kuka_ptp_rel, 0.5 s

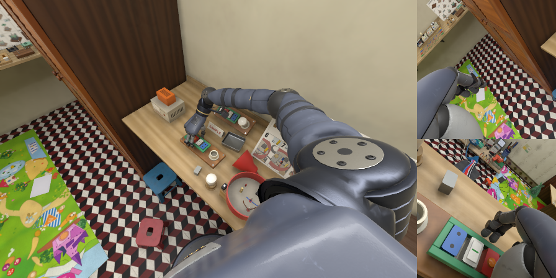R joints 56 45 -77 61 -65 70 81, 522 -277 46, 0 1 -100, -20 98 1, 60, tips 15 8 124, 24 84 125, 7 84 125, -10 42 57, -22 41 52. L joints 113 51 -75 117 84 -98 65, 472 186 515, 0 0 -100, -100 0 0, 96, tips 15 12 123, 21 -106 124, 4 -106 125, -13 -107 122, -28 -104 102. Torso joints 793. Base. Head -36 54. Camera 110 -44 696, 48 -35 -81, -59 -81 0

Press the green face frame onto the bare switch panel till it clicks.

R: PTP_REL {A1 0.90, A2 1.22, A3 0.16, A4 1.89, A5 -0.03, A6 0.67, A7 1.32}
R: GRIP(45.8)
R: SET_thumb({thumb_x 0.0, thumb_y 8.4, thumb_z 0.0})
R: SET_index({index_x 0.0, index_y -5.1, index_z 0.0})
R: SET_middle({middle_x -0.6, middle_y -5.3, middle_z 0.0})
R: SET_ring({ring_x 0.1, ring_y -2.2, ring_z 6.7})
R: SET_little({little_x 0.8, little_y -2.1, little_z 6.3})
